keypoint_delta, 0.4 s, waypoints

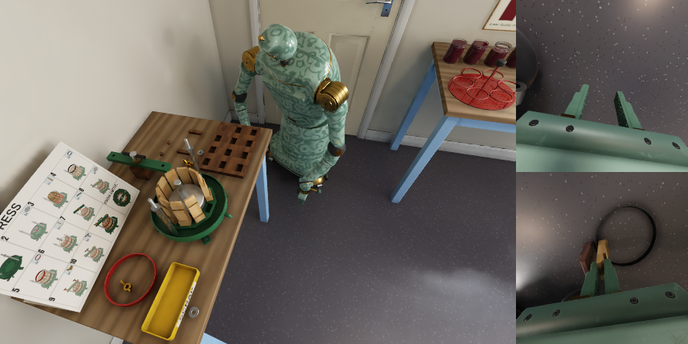R -138 1492 1252, 0 100 0, -69 0 73, 9. L 202 1504 882, -1 100 1, -44 0 -90, 45. Base. Camera 1628, -5 80 60, 100 6 0

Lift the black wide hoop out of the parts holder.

R500502499494499507506499493 L501500501 B500500500
